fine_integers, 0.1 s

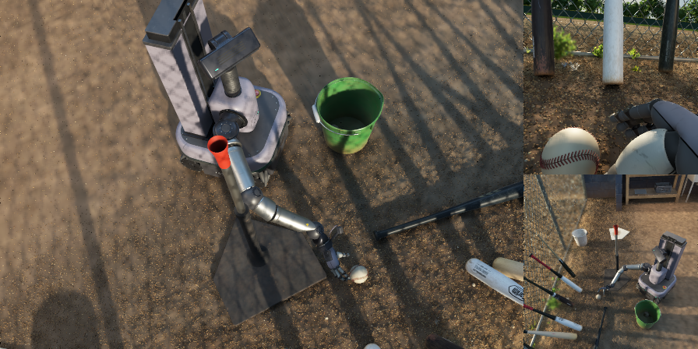R 650 -447 86, 70 11 -71, 24 -97 9, 81, tips 12 -11 103, 18 89 104, 3 89 105, -11 90 102. Camera 696 -1018 2029, -23 39 -89, 94 33 -10
65008,-44660,8600,-28659,-4071,-11936,8060,1236,-1071,10312,1802,8861,10430,287,8923,10544,-1063,8976,10239

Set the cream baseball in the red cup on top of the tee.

65599,-44635,8084,-28659,-4070,-11937,8060,1315,-1078,10354,1797,8872,10426,290,8923,10531,-1055,8918,10246
